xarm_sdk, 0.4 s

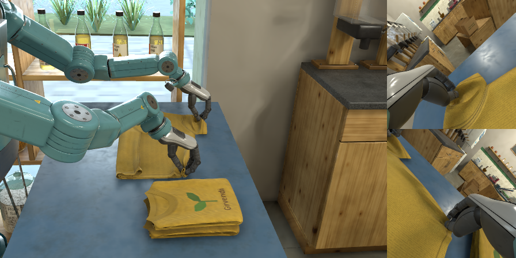R 587 24 817, 4 0 -100, 100 1 4, 0, tips 17 44 122, 21 59 125, 5 58 125. L 672 330 830, 4 0 -100, -100 0 -4, 0, tips 19 -45 122, 20 -59 126, 4 -49 122. Base. Camera 477 -919 1417, 13 89 -45, 99 -12 5
right.set_servo_cartesian([587.0, 24.0, 816.6, 177.8, 0.0, 90.3])
right.set_gripper_position(0)
right.move_thumb(17.2, 43.6, 121.5)
right.move_index(21.1, 58.6, 125.5)
right.move_middle(4.7, 57.9, 124.7)
left.set_servo_cartesian([672.0, 330.2, 829.6, -177.7, 0.1, -90.1])
left.set_gripper_position(0)
left.move_thumb(18.6, -45.1, 122.0)
left.move_index(20.1, -58.6, 125.7)
left.move_middle(4.0, -48.7, 121.5)
base.move(0.0, 0.0, 0.0)

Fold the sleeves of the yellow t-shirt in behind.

right.set_servo_cartesian([583.4, 23.9, 823.2, 176.6, 0.2, 90.2])
right.move_thumb(19.7, 69.0, 108.1)
right.move_index(20.0, 35.3, 114.1)
right.move_middle(4.2, 47.2, 119.4)
left.set_servo_cartesian([657.1, 330.1, 852.9, -176.2, 0.0, -90.0])
left.move_thumb(19.7, -71.7, 107.6)
left.move_index(19.7, -32.6, 113.6)
left.move_middle(4.4, -44.8, 119.6)
base.move(-0.2, -0.1, 0.0)
